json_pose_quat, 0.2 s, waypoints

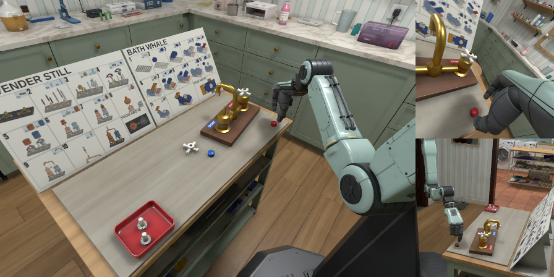R 14 -536 72, -1 -4 -100, -18 -98 4, 31, tips 19 21 149, 20 91 150, 8 53 89, -13 48 80. Base. Camera 466 115 561, -20 -73 -65, -97 23 4
{"arm": {"position": [0.014, -0.536, 0.072], "rotation": [0.020, 0.995, -0.093, -0.003], "gripper": 0.031, "thumb": [0.019, 0.021, 0.149], "index": [0.020, 0.091, 0.150], "middle": [0.008, 0.053, 0.089], "ring": [-0.013, 0.048, 0.080]}, "base": [0.000, 0.000, 0.000]}

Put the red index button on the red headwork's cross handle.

{"arm": {"position": [0.014, -0.538, 0.059], "gripper": 0.028, "thumb": [0.019, 0.025, 0.149], "index": [0.020, 0.088, 0.150]}}
